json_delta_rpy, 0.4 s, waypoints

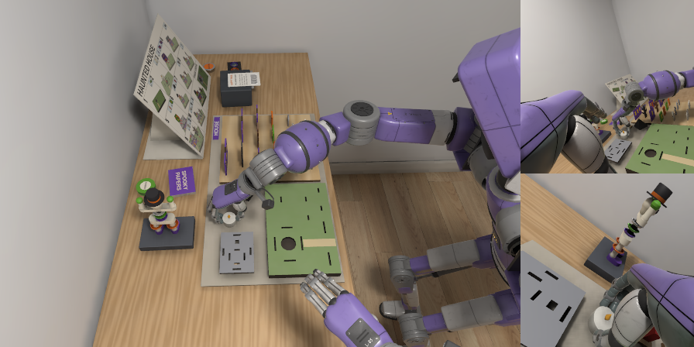R 735 -39 31, 0 0 -100, 100 6 0, 31, tips 15 23 124, 23 69 126, 6 69 125, -10 41 61. L 498 248 230, 12 -56 -82, -70 53 -47, 96, tips 15 12 123, 21 -106 124, 4 -106 125, -13 -107 122. Base. Camera 629 485 887, 2 -62 -78, -100 -4 0

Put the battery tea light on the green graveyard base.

{"right": {"position": {"x": -36.9, "y": 16.1, "z": 35.4}, "rotation": {"roll": 0.0, "pitch": -0.1, "yaw": 0.5}, "grip": 0.17, "thumb": {"thumb_x": 1.0, "thumb_y": 14.2, "thumb_z": -3.1}, "index": {"index_x": -0.6, "index_y": -5.8, "index_z": -1.3}, "middle": {"middle_x": 0.0, "middle_y": -5.9, "middle_z": -2.0}, "ring": {"ring_x": 0.0, "ring_y": 1.3, "ring_z": -3.9}}, "left": {"position": {"x": -0.3, "y": 0.0, "z": 0.3}}, "base": {"forward": 0.3, "left": -0.1, "turn_left": 0.0}}
